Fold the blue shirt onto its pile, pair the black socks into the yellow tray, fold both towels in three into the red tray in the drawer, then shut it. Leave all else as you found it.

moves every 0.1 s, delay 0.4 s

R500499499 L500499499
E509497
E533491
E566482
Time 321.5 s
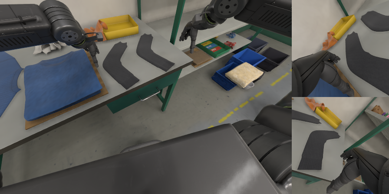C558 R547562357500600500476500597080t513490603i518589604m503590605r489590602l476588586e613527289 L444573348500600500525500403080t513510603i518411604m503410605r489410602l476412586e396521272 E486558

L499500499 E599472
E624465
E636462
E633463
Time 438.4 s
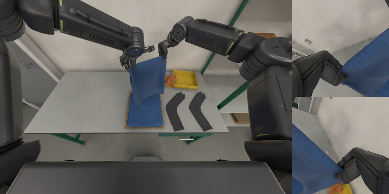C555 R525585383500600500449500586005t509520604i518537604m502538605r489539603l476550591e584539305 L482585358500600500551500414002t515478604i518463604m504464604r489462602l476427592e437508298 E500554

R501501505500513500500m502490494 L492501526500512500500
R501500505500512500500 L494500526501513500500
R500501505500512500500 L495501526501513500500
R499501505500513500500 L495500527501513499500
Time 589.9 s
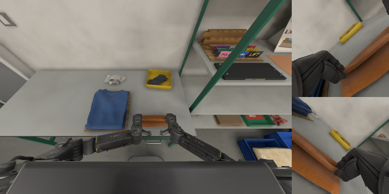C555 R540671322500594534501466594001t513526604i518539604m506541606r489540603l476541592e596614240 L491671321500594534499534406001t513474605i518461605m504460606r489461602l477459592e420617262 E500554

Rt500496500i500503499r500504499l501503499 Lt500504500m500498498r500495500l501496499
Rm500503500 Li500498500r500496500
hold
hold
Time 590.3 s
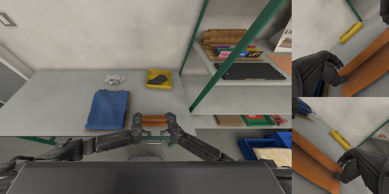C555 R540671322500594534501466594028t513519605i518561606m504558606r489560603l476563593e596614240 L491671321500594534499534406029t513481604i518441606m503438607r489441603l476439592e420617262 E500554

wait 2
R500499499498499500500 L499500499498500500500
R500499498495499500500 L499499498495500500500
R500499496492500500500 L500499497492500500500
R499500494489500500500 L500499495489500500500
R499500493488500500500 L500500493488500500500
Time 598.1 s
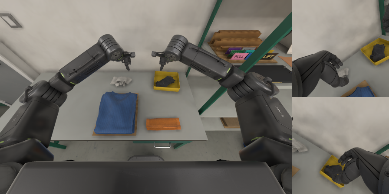C555 R524589369487599510511491599037t513515605i518564605m504564605r489564602l477566592e590564301 L476590369513599508500508400037t513485604i517436606m503436605r489436602l477435591e411571300 E500554

B522558499
B520553500
B517547500
B514539500
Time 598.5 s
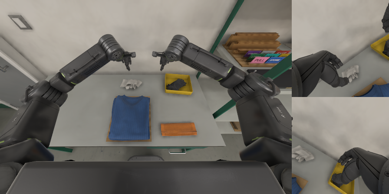C555 R524589369487599510511491599037t513515605i518564605m504564605r489564602l477566592e591564301 L477590369513599508500508400037t513485604i517436606m503436605r489436602l477435591e411571300 E500554

B511529500
B507519500
B503509500
hold
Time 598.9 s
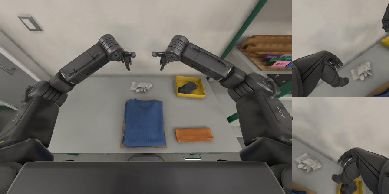C555 R525590368488599510511492599037t513515605i518564605m504564605r489564602l477566592e592564300 L477590369514599508500508400037t513485604i517436606m503436605r489436602l477435591e413571299 E500554

hold
hold
hold
hold
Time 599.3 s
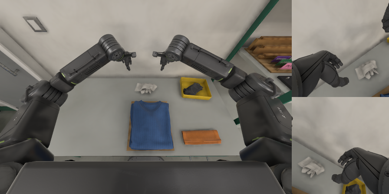C555 R525589368488599510511492599037t513515605i518564605m504564605r489564602l477566592e593564300 L478590369514599508500508400037t513485604i517436606m503436605r489436602l477435591e413571299 E500554

R499500499
R500504498e499505501 L500503498e501505501
R501510498e499511501 L501509498e501511501
R501517499e498518501 L501517498e501518501
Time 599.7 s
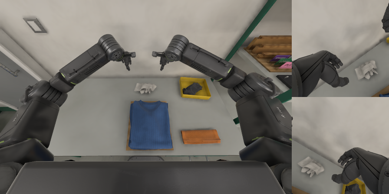C555 R524589369487599510511491599037t513515605i518564605m504564605r489564602l477566592e590564301 L477590369513599508500508400037t513485604i517436606m503436605r489436602l477435591e411571300 E500554

R500523499e498524500 L500524499e501524500
R500530499e499528500 L500530499e501528499
R500531499e499530500 L500531499e501529499
R500529499e499528500 L500529499e501528500
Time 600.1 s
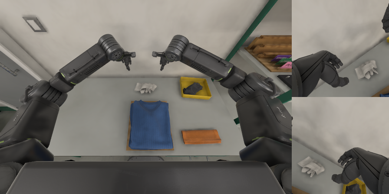C555 R524589369487599510511491599037t513515605i518564605m504564605r489564602l477566592e591564301 L477589369513599508500508400037t513485604i517436606m503436605r489436602l477435591e412571300 E500554

R500526498e499527501 L500526499e501527500
R500526498e499527501 L500526499e501527501
R500526499e499528501 L500526499e501528501
R500528499e499529501 L500528499e501529500
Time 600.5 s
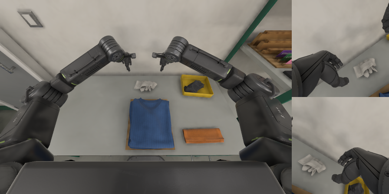C555 R525591369487599510511492599037t513515605i518564605m504564605r489564602l477566592e591566301 L477591369514599508500508400037t513485604i517436606m503436605r489436602l477435591e412573299 E500554

R500526499e499528501 L500527499e501528501
R500528499e499529501 L500528498e501529500
R500528499e499529500 L500528498e501529500
R500526499e499527501 L500525498e501527500
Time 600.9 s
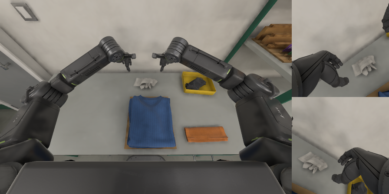C555 R524591369487599510511491599037t513515605i518564605m504564605r489564602l477566592e591566301 L477591369514599508500508400037t513485604i517436606m503436605r489436602l477435591e411573299 E500554

R500524499e499526501 L500524499e501526501
R500526498e499527501 L500525499e501527501
R500527498e499529501 L500527499e501528501
R500525499e499528501 L500526499e501528501
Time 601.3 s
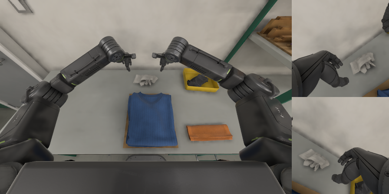C555 R525591369487599510511491599037t513515605i518564605m504564605r489564602l477566592e591565301 L477591369513599508500508400037t513485604i517436606m503436605r489436602l477435591e412572299 E500554

R500520499e498525501 L500521499e502525502
R500513499 L500513499e502516502
L500506499e501508501
Le502503501
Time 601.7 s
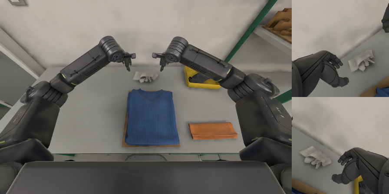C555 R524591369487599510511491599037t513515605i518564605m504564605r489564602l477566592e591565301 L477591369513599508500508400037t513485604i517436606m503436605r489436602l477435591e412572300 E500554

hold
hold
hold
R499507504500501500500t500498500i500502500m500502500r500502500l500502500e497497502 L500506504t500502500i500498500m500498500r500498500l500498500e500497501
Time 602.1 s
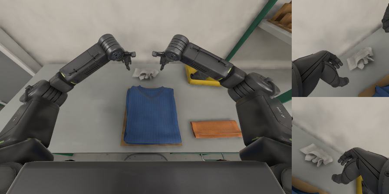C555 R524589369487599510511492599037t513515605i518564605m504564605r489564602l477566592e591564301 L477589369513599508500508400037t513485604i517436606m503436605r489436602l477435591e412571300 E500555

R498514509500503501500e495494504 L501513510500501499500e500494502
R496524517499505501500e490492507 L501524518499501499500e503492504
R495531523499507502500e484492509 L501531524499501498500e506496505
R494536527499508502500e479496511 L501536528499501498500
R494537529499508502500e474505511 L501537529499502498500
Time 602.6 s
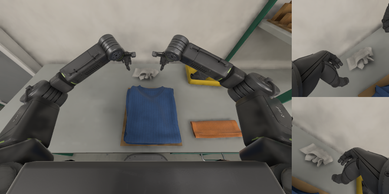C555 R524590369487599510511491599037t513515605i518564605m504564605r489564602l477566592e591564301 L477590369513599508500508400037t513485604i517436606m503436605r489436602l477435591e412571300 E500554

R494538528499508502500e471511510 L502538529499502498500e523517506
R494539528500509502500 L502538529499502498500
R494539528500509502500 L502539529499501498500
R494538528500509502500 L501538529499501498500
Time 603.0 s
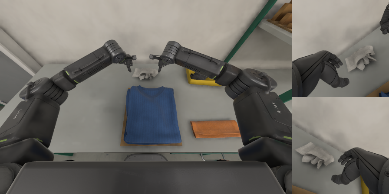C555 R523599376486599509518493598040t513513605i518566605m503566605r489566602l477568592e586562304 L477599377515599506499507400040t513487604i517434606m503434605r489434602l477433591e413569301 E500554

R495532523500507502500 L501533525
R496525517500505502500 L501525519500501499500
R497515510500503501500 L501515511
R499507504
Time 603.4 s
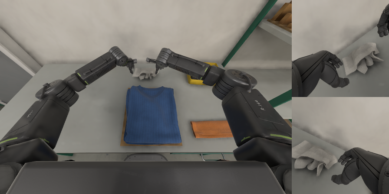C555 R521612386485598509528495596040t513513605i518566605m503566605r489566602l477568592e577566307 L478612387518598504497505400040t513487604i517434606m503434605r489434602l477433591e421574303 E500554

hold
hold
hold
hold
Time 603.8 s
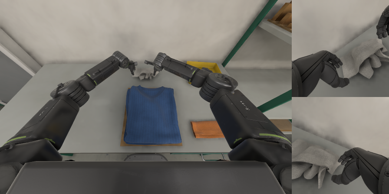C555 R519622393483598509534497594040t513513605i518566605m503566605r489566602l477568592e567570308 L478622394519598502496503400040t513487604i517434606m503434605r489434602l477433591e429576305 E500554

hold
L501499498
R501499498 L502499497
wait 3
L500499499
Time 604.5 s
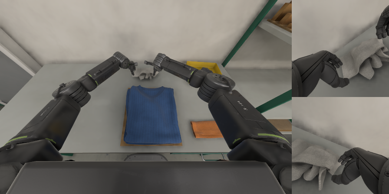C555 R519622394483598510534497594040t513513605i518566605m503566605r489566602l477568592e566570308 L479622395519598503496504400040t513487604i517434606m503434605r489434602l477433591e430577305 E500554

R500499499
R500500500t500504500i500499500m500499500r500499500l500498500 L500500500t500497500i500502500r500502500l500501500
R501502502t500508499i500496500m500498500 L501502501t500492499i500504499m500501500
R502505504500501500500t500503500i500499500m500499500l500499500 L502505502t500498500i500501500m500500501
R502509506t500499500i500499500m500499500 L503509503t500501500m500501500
R502511506 L504512503i500499500m500501500
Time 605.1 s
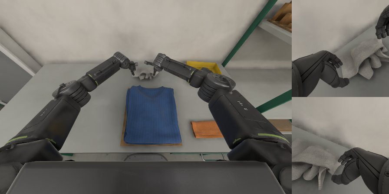C555 R519622394484598510535497594040t513513605i518566605m503566605r489566602l477568592e567571308 L479622395519598503496504400040t513487604i517434606m503434605r489434602l477433591e430577305 E500554

R502513505501501500500 L502513503500500500500
R501514504 L502514502
R500515502500501500500t500499500 L501514500
R500514500500501500500 L500513499
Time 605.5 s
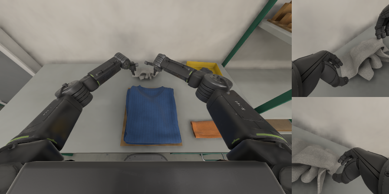C555 R520625395483598509535497594035t513516604i518564605m504564605r489565602l477566592e565571308 L480625396519598503496504400036t513484604i517436605m503435605r489436602l476434591e432577306 E500554

R499511499 L500511498
R499507499 L500508498
hold
L500503499
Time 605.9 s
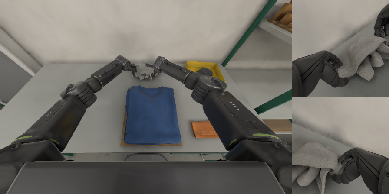C555 R520629397484598510536496593036t513515604i518564605m504564605r489565602l477566592e561573308 L480629397519598502495503400037t513485604i517436605m503436605r489436602l476434591e436578306 E500554

R500504499
Ri500501500 Lm500501501
hold
Rt500503500i500498500m500498501r500497500l500497500 Lt500497500i500502500m500502501r500503500l500504500
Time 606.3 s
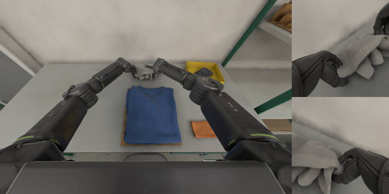C555 R520631398484598511537496593037t513515604i518564605m504564605r489565602l477566592e559574309 L480632398519598503496504400037t512485604i517436605m503435605r489436602l476434591e437580306 E500554

Rt500505500i500496500m500496501r500495500l500495500 Lt500495500i500504500m500504500r500506500l500506500
Ll500506500
Rt500504500i500496500m500496500r500495500l500495500 Lt500496500i500504500m500504500r500506500l500506500
Rt500504500i500495500m500501500r500495500l500495500 Lt500496500i500504500m500499500r500506500l501506500
Rt500504500r500495500l500495500 Li500504500m500499501r500506500l501505500
Rt500504500i500495500r500495500l500495500 Lt500496500i500504500r500506500l500505500
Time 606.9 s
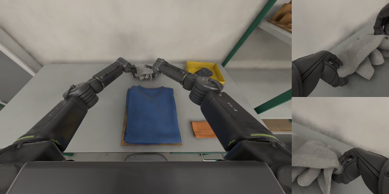C555 R520632398484598511537495593034t513517604i518563605m504563605r489562602l477564592e559575309 L480632398519598503496504400034t513483604i517437605m503436605r489438602l476437591e437580306 E500554

Rt500504500i500499500r500495500l500495500 Lt500496500i500505500m500499501r500506500l500505500
Rt500504500r500495500l500495500 Lt500496500r500506499l500504500
Rt500504500r500495500l500495500 Lt500496500i500506500r500507499l500505500
Rt500504500m500501501r500495500l500495500 Lt500496500i500506500r500506499l500505500
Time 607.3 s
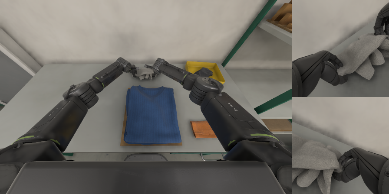C555 R520631398484598511537495593029t513521604i518562606m504563604r489557602l477559592e559575308 L480632398519598503496504400028t513479604i517440605m503437604r489444603l477443592e437580306 E500554

Rt500504500r500495500l500495500 Lt500496500i500507500r501505500l500505500
Rt500504500r500495500l500495500 Lt500495500i500508499r501505500l500505500
Rt500504500r500495500l500495500 Lt500495500i500508499r500505500l500505500
Rt500504500r500495500l500495500 Lt500495500i500507500r500505500l500505500
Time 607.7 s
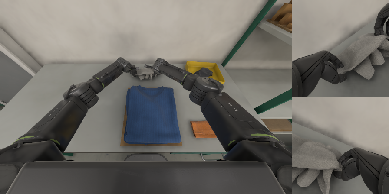C555 R520631398484598511537495593024t513526605i518562606m504563604r489550602l477552592e559575309 L480632398519598503496504400022t513475604i517444606m503436605r489452602l477449592e437580306 E500554

Rt500505500r500495500l500495500 Lt500495500i500507500l501505500
Rt500505500r500495500l500495500 Lt500494500i500508499
Rt500505500 Lt500493499i500510497
Rt500505500 Lt500491499i500505499
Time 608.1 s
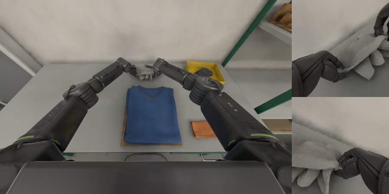C555 R520631398484598511537495593020t513530605i518563606m504563605r489544602l477546592e559575309 L480632398519598503496504400015t513471605i517450606m503436605r490458602l476456592e437580306 E500554

Rt500506500 Lt501488496i499509497m500501500r500492500l499493500
Rt501512495i500492498m500497500r500518500l498511501 Lt502475489i498516494m500506499l500491500
Rt503525488i499483496m500492499r500517500l500518500 Lt504464481i498522490m500509498r500494500
Rt504532481i499478494m500489498l500516499 Lt505462478i498523489m500510498
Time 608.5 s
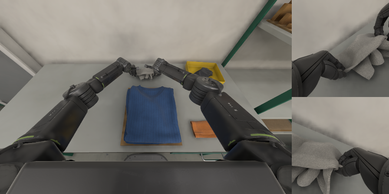C555 R520631398484598511537495593015t513535605i518563606m504564605r489539602l477540592e559575309 L480632398519598503496504400011t513469606i518454607m503436605r489461602l477460592e437580306 E500554

Rt504526484 Lt505463479
Lt505463479
Rt504525484 Lt505463479i498524488r500501500l500501500
hold
